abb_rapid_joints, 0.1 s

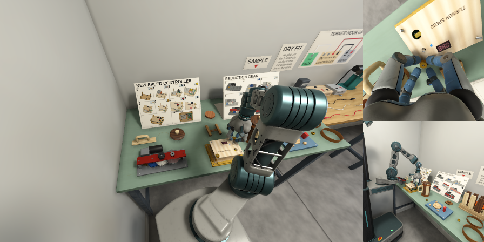R joints 73 -38 2 127 0 50 -41, 348 -326 80, 1 0 -100, 100 10 0, 25, tips 0 -22 158, 22 0 158, 0 22 157, -22 0 157. Torso joints 575. Base. Camera 16 134 699, 65 -26 -71, -37 -93 0
MoveAbsJ [72.8,-37.6,2.3,127.4,-0.1,49.9,-40.5], vmax, fine, tool0;
g_MoveTo 25.3;
Set_thumb [0.0,-22.2,157.6];
Set_index [22.1,0.0,157.6];
Set_middle [0.0,22.1,157.0];
Set_ring [-21.7,0.0,157.3];
Set_torso [575.0];
Set_base [0.0,0.0,0.0];

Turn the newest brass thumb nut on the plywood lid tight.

MoveAbsJ [75.7,-41.9,3.5,126.1,-0.3,50.2,-66.1], vmax, fine, tool0;
g_MoveTo 25.2;
Set_index [22.3,0.0,157.6];
Set_middle [0.0,22.1,156.9];
Set_ring [-21.8,0.0,157.3];
Set_base [0.2,0.0,0.0];
